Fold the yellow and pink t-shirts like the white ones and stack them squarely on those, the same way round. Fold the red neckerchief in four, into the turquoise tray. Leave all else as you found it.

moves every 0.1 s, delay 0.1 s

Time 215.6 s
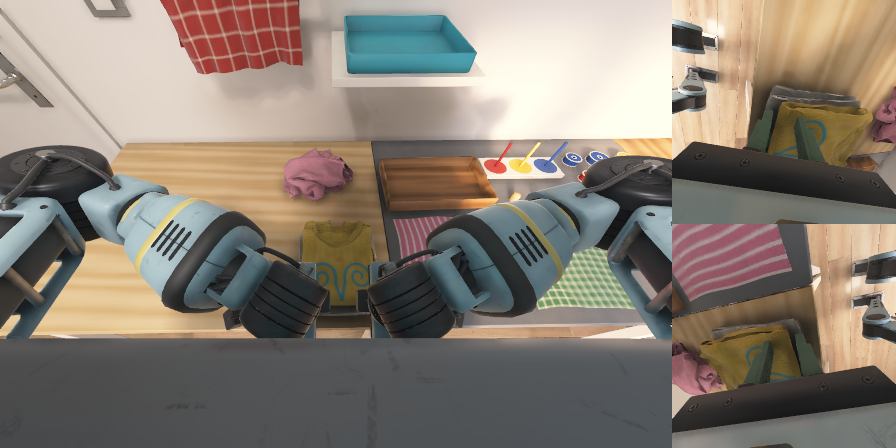C555 R520617287500596529500529404032e591557299 L487616286500596529500471596032e416556302 E500555

R504479500487500500500 L496479500487500500500
R507476503488500500500 L492477504489500500500
R510474508490500500504 L488475508490500500503
R512475510491500500500 L484475511491500500500
R514477511493500499500 L482477512493500500500
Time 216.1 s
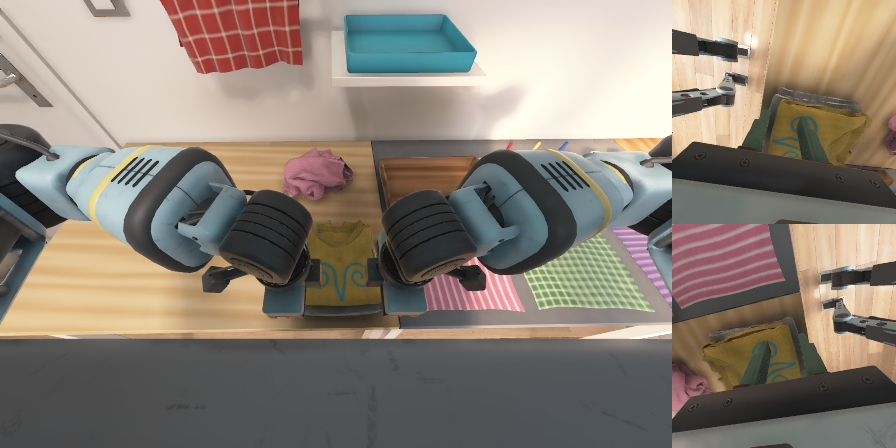C555 R524604288499600505500505400039e601547296 L482602288500600505500495600039e405547299 E500555

R514481511 L482480513
R513483511499500500504 L482483513499500500505
R512485511 L482486514
R512487512 L482487515
R512488513 L481488516
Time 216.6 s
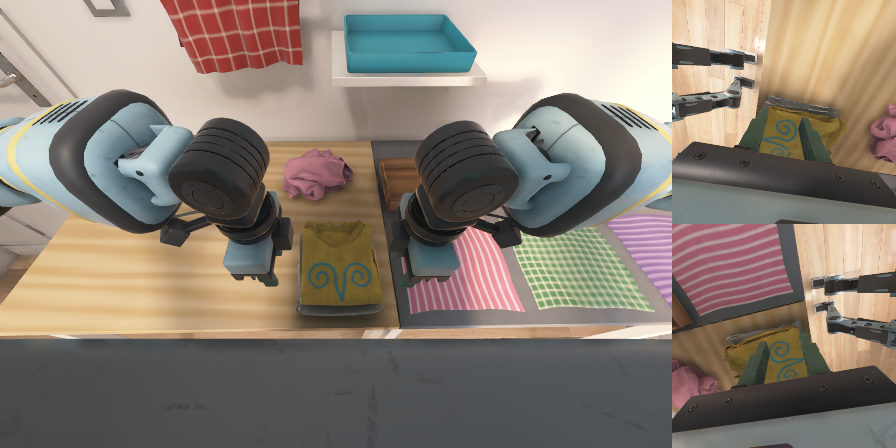C555 R531594294500600500500500400043e608542292 L473593295500600500500500600044e394542294 E500555

R513489513500500500505 L480489518500500500504
R513490513 L478490519
R512492513 L478492519
R511494512 L480494517
R510496511 L484496514
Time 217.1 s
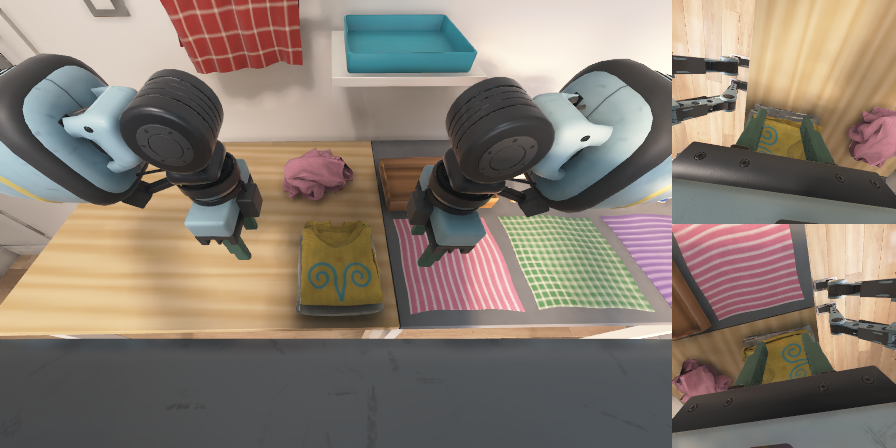C555 R537589300499600500500500400048e613540289 L463587304500600500500500600048e387540289 E500555

R507498507 L489498510e493495494
R504499504500500499503 L494499506500500501503
L497500503
hold
L500500500
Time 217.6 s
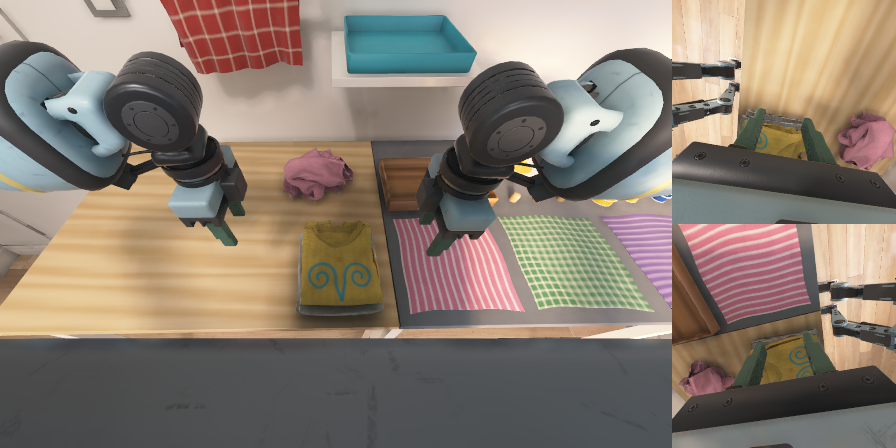C555 R540588304500600500500500400051e615540287 L457587309500600500500500600051e383539286 E500555

hold
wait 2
L500500504500499500500
L501501510500498500497
L502503519500497500500
L502504526500496500497
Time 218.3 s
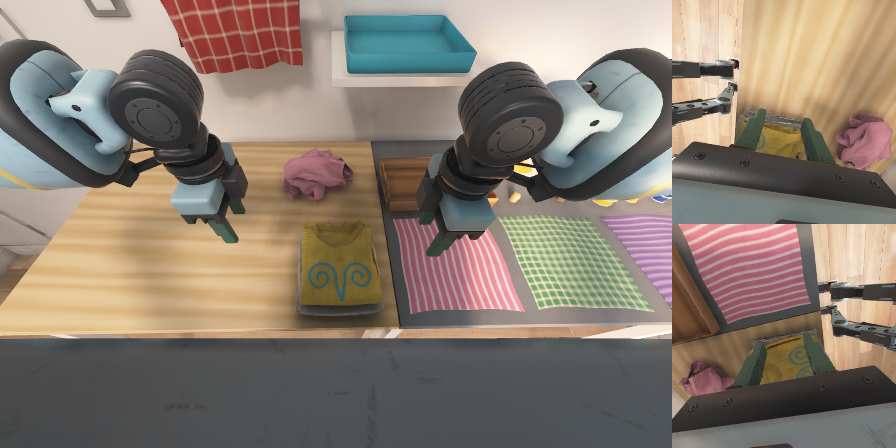C555 R540588304500600500500500400051e615540287 L458587312499600500498500600048e385539288 E500555

L503506532500496500500
L504508536500495500500
L504509537501494500500
L505510536501493500496
L505511536501493500500
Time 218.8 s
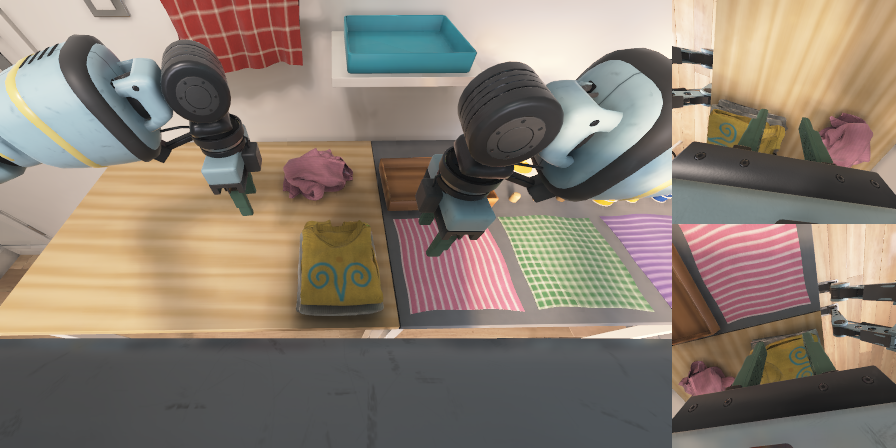C555 R540588304500600500500500400051e615540287 L460591330500600500488500599041e393542293 E500555

L506512535500493500500e520502511
L506513534500493500500e521502511
L507513533501493500496e522504511
R500501500 L507516532501493500500e524507511
L509517532501492500500
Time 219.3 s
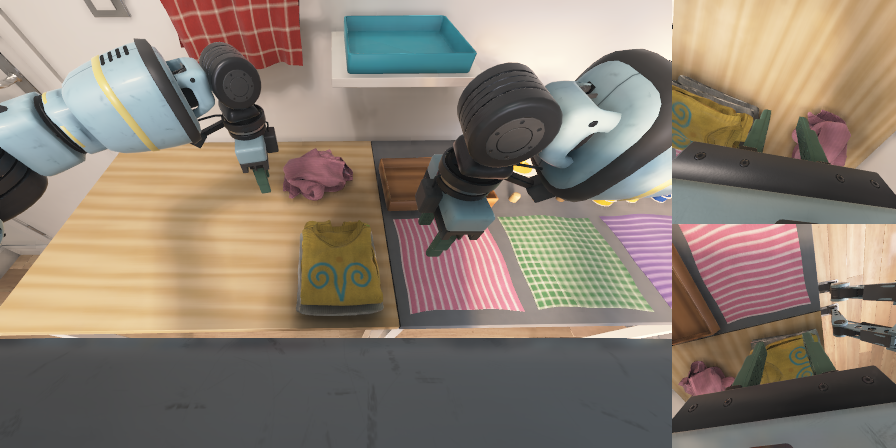C555 R540588304500600500500500400051e615540287 L463597347499600499477501597037e402544298 E500555

L509520531501491500500
L509523530500492500500
L509521527500493500500
L508519522501493500497
L506514515501495500500
